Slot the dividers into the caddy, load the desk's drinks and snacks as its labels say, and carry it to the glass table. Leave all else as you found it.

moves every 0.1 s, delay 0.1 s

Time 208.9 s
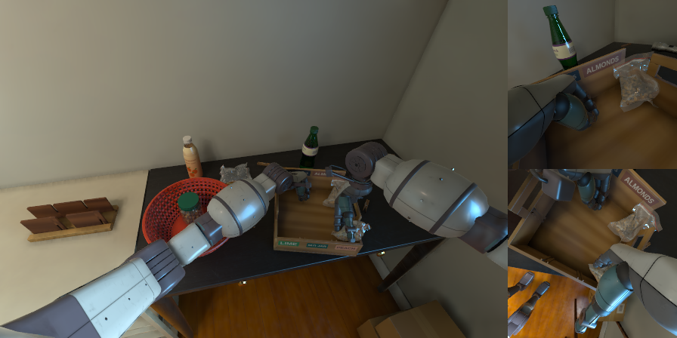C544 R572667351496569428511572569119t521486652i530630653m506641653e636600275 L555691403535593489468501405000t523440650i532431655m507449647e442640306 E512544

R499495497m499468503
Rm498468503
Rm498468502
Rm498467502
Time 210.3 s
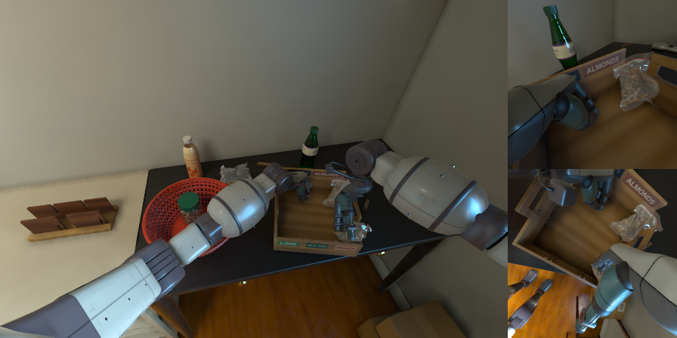C544 R571665350495568427510573567119t521486652i530630654m506631654e636600276 L555691403535593489468501405000t523440650i532431655m507449647e442640306 E512544

Rm499466500
hold
hold
hold
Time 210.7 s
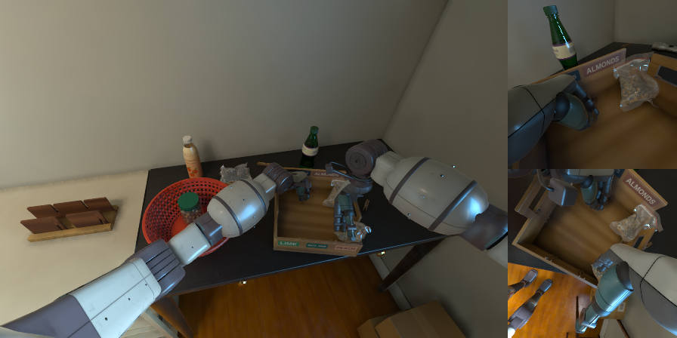C544 R571665350495568427510573567119t521486652i530630654m506630654e636600276 L555691403535593489468501405000t523440650i532431655m507449647e442640306 E512544

hold
hold
hold
hold
hold
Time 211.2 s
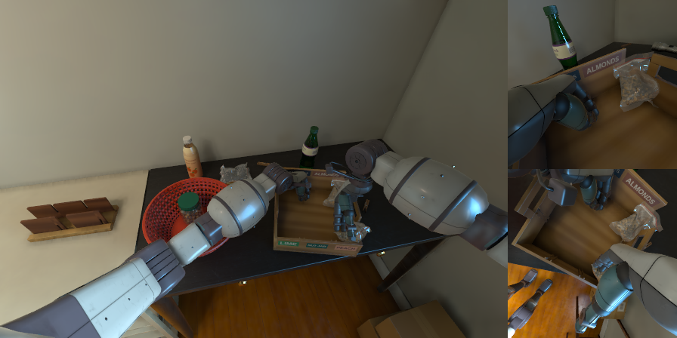C544 R571665350495568427510573568119t521486652i530630654m506630654e636600276 L555691403535593489468501405000t523440650i532431655m507449647e442640306 E512544

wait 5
Rm499468500
hold
hold
hold
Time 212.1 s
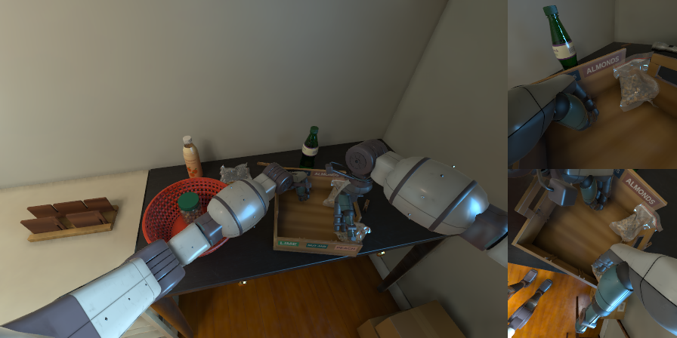C544 R571665350495568427510573568119t521486652i530630654m506629655e636600276 L555692403535593489468501405000t523440650i532431655m507449647e442640306 E512544

R501499498m499469499
R500496497496501499500
R500494497495501499500
R499494497m499469500
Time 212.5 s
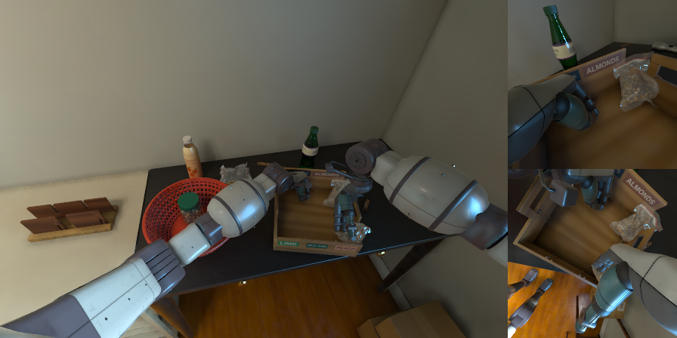C544 R571664350495567426510574566119t521486652i530630654m505631654e636600276 L555691403535593489468501405000t523440650i532431655m507449647e442640306 E512544

R499494497495502499500
R499493497
R499492497495501499500m500466500
R500492497m499464500
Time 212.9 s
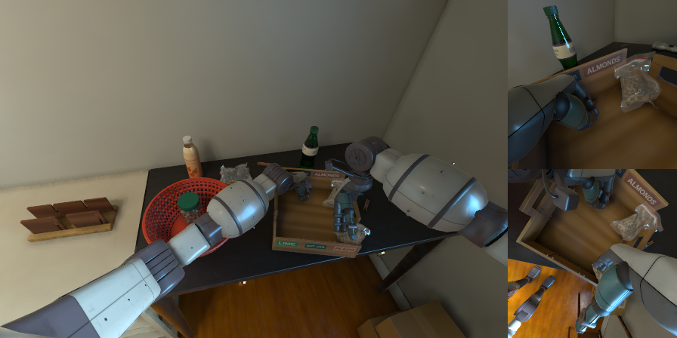C544 R570662349495565424509576564119t521486652i530630654m506634654e635599277 L554691403535593490468502405000t523440650i532431655m507450646e442641306 E512544

R500492497496502499500
R500493497496502499500m499462500
Rm499460499 Lt503475487
R501497499
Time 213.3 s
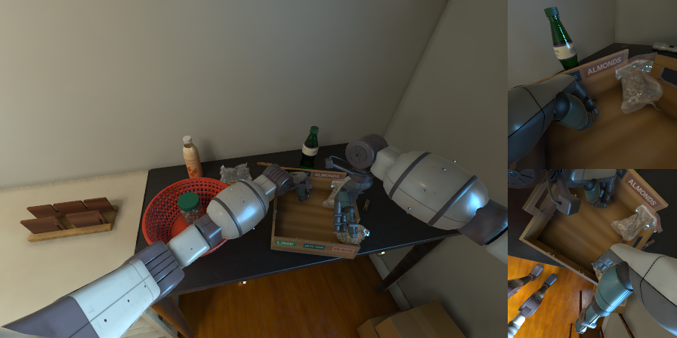C544 R570660348494563423509577563119t521486652i530630654m506635654e635599277 L555691403535593491468503405000t523439650i532430655m507451646e442641305 E512544

Rm499459499
hold
Rm499459499
Rm498458499
hold
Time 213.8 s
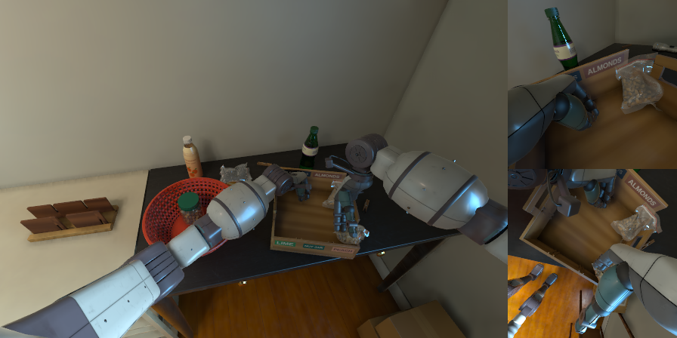C544 R570660348494563423509578563119t521486652i530630654m506635654e635599277 L555692403535593492468503405000t523439650i532430655m507451646e442641305 E512544

Rm499457499
Rm499457499
hold
hold
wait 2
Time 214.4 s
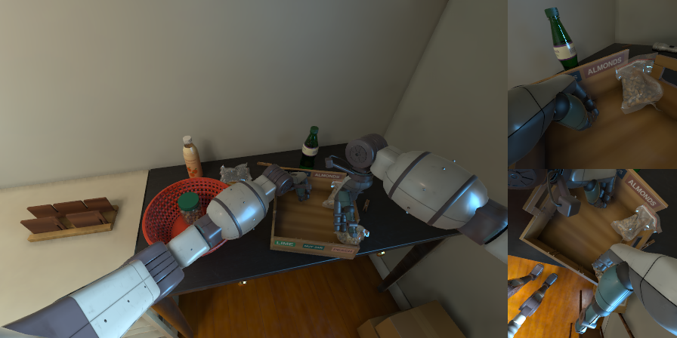C544 R570660348494563423509578562119t521486652i530630654m505634654e635599277 L554692403535593492468503405000t523439650i532430655m507451646e442641305 E512544

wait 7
R501497499
hold
hold
hold
hold
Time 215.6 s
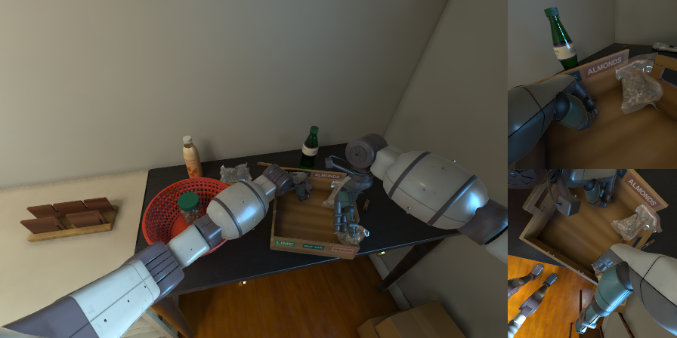C544 R570660348494563423509578562119t521486652i530630654m505634654e635599277 L554692403535593491468503405000t523439650i532430655m507451646e442641305 E512544

Rm500458498
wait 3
Rm501458499
hold
hold
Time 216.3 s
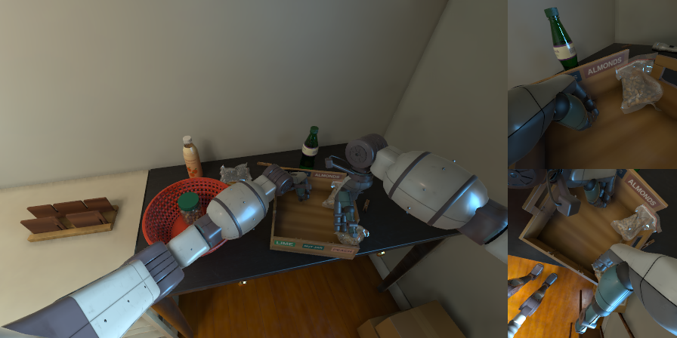C544 R570660348494563422509578562119t521486652i530630654m506633654e635599277 L554692403535593491468503405000t523439650i532431655m507451646e442641305 E512544

R502498508t500508502i500497501m500483502
R503499517t500511502i500494501m499493501
R503499522t500513501i500491501m499495500
R504502524t500512500i500490500m499500499
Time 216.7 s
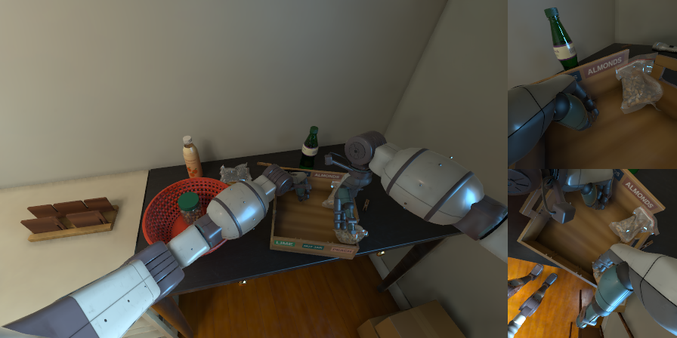C544 R570659353494562422510578561109t522497654i530622655m507631655e633599281 L555692404535593492468503405000t523439650i532430655m507450646e442641306 E512544

R507500526500503498500t500510500i500491500
R509495528501506498500t500509500i500490500e495491513
R512485526503510498500t500510500i500490500 L499523500
R515478522504514498500t500511500i500490500 L499520500
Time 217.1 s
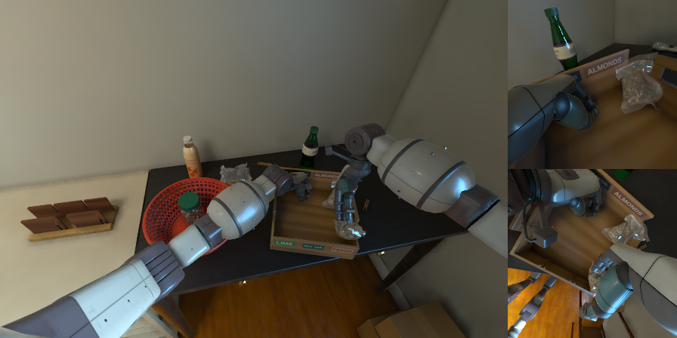C544 R573656361489562423515578561090t522510654i530609655m507632654e630596286 L555691403535593491468503405000t523439650i532430655m507450646e442641306 E512544

R517477518506517498500t500511500i500490500 L499517501e500497503
R516483512506518498500t500509500i500490500 L499514501
R514488508506518499500t500507500i500489500 L499511501
R514492506505519499500t500506500i500489500 L499508501
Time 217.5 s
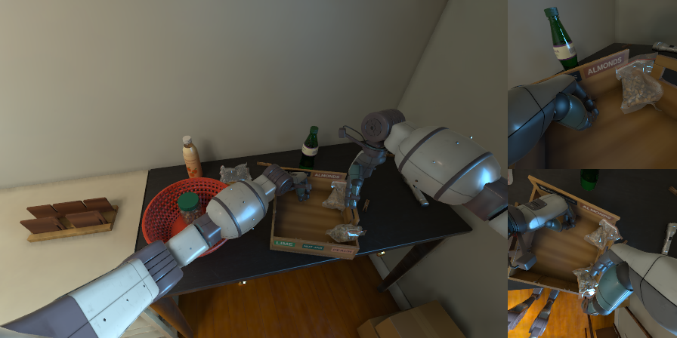C544 R578648366472569433532572561071t522521654i529596655m506630654e636593281 L554691402535593491468503405000t522439650i532430655m507450646e441640306 E512544

R513495504505519499500t500506500i500494500
R512495502505519498500t500495499i500499499m500499500
R511497501505518499500t500504499i500494499m500494501
R512499500505518499500t500498500i500498500m500498500
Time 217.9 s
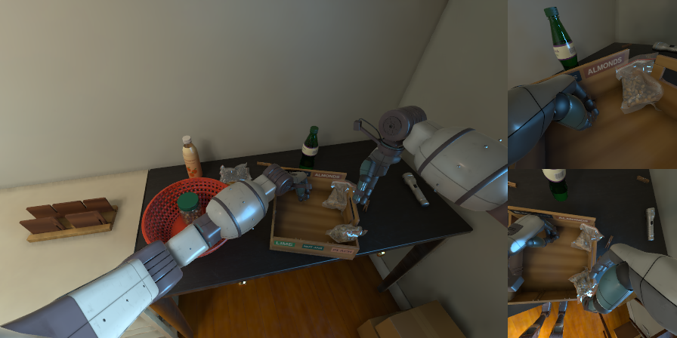C544 R582644368457574449549567556065t522523653i529589654m506628654e641593274 L554691402534593491468502405000t522438650i532430655m507450646e441640305 E512544

R512500500505519499500t500501500m500496500
R511500500506519499500t500501500m500495500
R511501499505518499500t500501500m500491500
R511501499505518498500t500501500m500490500e512499482
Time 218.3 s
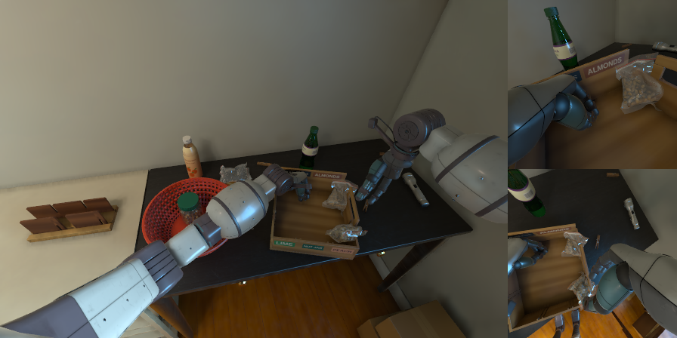C544 R587643368446578468564562546059t522525653i529588655m506621655e646593266 L554691402534593491468502405000t522438650i532430655m507450646e441640305 E512544

R510501498505519498500t500501500m500489500e511499482
R509501499505519499500m500489500e509501482
R510501499505518499500t500502500m500489500
R509503499505518499500m500489500
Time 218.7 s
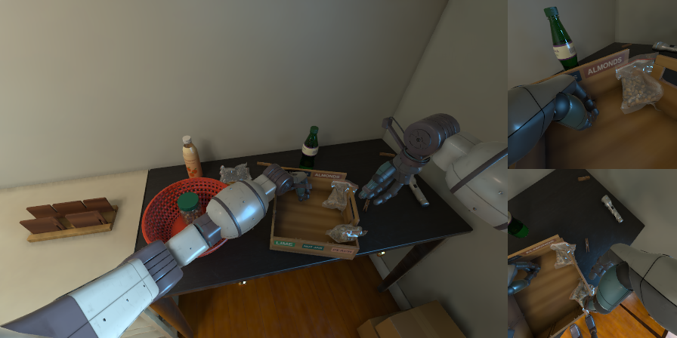C544 R591643368442581490575558532051t522526653i529588655m506607654e650593258 L554691402534593491468502405000t522438650i532430655m507450646e441640305 E512544

R508504499506519499500t500502500m500489500
R507506499506519499500m500489500
R506507499505518498500m500489500
R505509498505518498500t500508499i500494499m500498500
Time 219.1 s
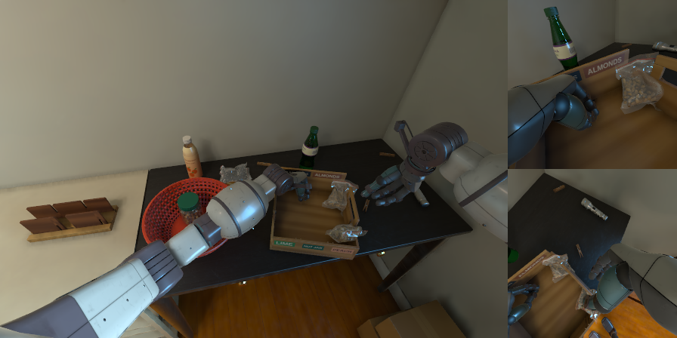C544 R594644368443582512582555515042t522528653i529588655m506593655e652595252 L554691402534593491468502405000t522438650i532430655m507450646e441640306 E512544

R503512499505519499500t501521495i500486497m500497498
R502516498505519499500t500498500i500501500m500497500
R500518499505518499500
R499519499505517499500
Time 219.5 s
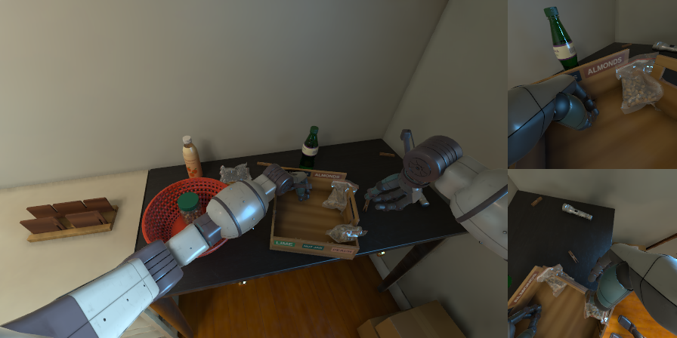C544 R595649368450580533584553497034t522532652i529585654m506589654e651599248 L554691402534593491468502405000t522438650i532430655m507450646e441640306 E512544

R499513500503511499500
Re500501499
R500502501
R501502501500500500500
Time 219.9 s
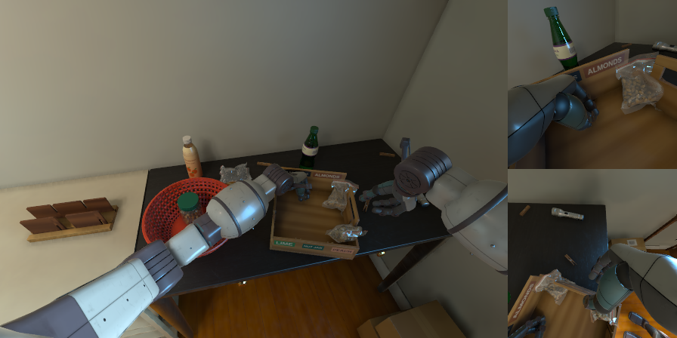C544 R595651368454580540584553490040t522528653i529588654m506588655e651601247 L554691402534593491468502405000t522438650i532430655m507450646e441640305 E512544

hold
hold
R500502501
R499504502t500501500i500499500m500498500
R496512506t500504500i500496500m500495500
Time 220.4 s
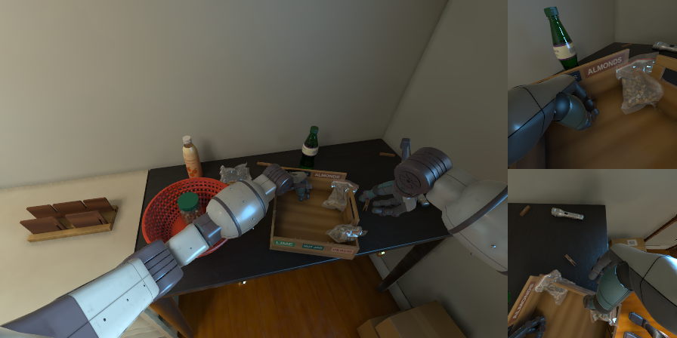C544 R595652368454579540584553490039t522528653i529587654m506588655e650601247 L554691402534593491468502405000t522438650i532430655m507450646e441640306 E512544

R494520511
R492524513t500504500
R491523512500501500500t500506499i500496499m500498499
R492520510t500499500i500499500m499500500
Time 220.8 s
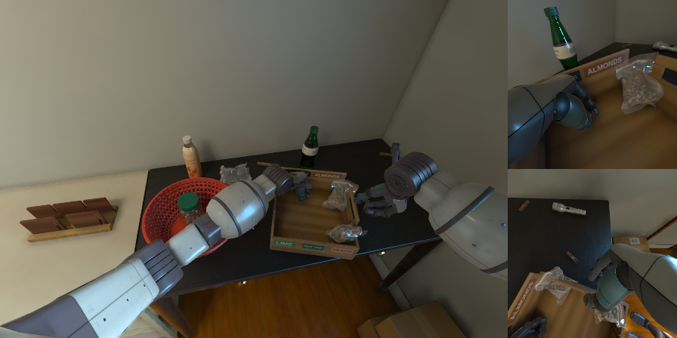C544 R592660372454580540584553490029t522533653i529583654m506583654e646606250 L554691402534593491468502405000t522438650i532430655m507450646e441640305 E512544

R493516509t499500500m499499500e493506508
R494513508t500509498i500495499m500496499
R494512507t500499500i500501500m501500500
R496509505t500498501m500501501
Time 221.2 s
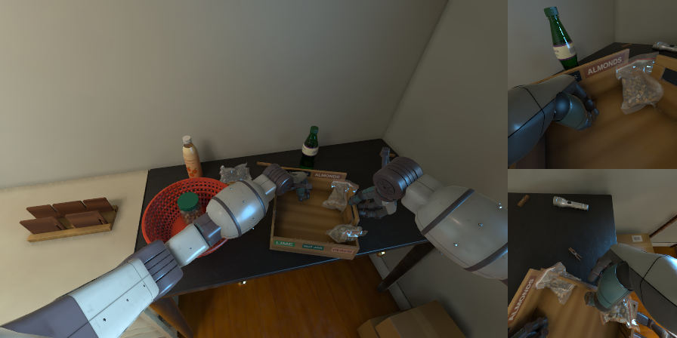C544 R589666375454580540584553490022t522538652i529580654m506581654e643609253 L554691402534593491468502405000t522438650i532430655m507450646e441640305 E512544

hold
R501502501m500501500
hold
hold
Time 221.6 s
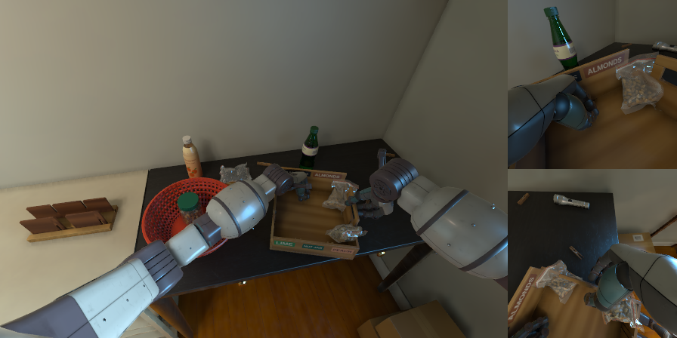C544 R588667375455579540584553490030t521533653i529583654m506583654e643609253 L554691402534593491468502405000t522438650i532430655m507450646e441640305 E512544

hold
R501500501
hold
hold
R500501501
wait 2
Rt500504500i500498500m500497500
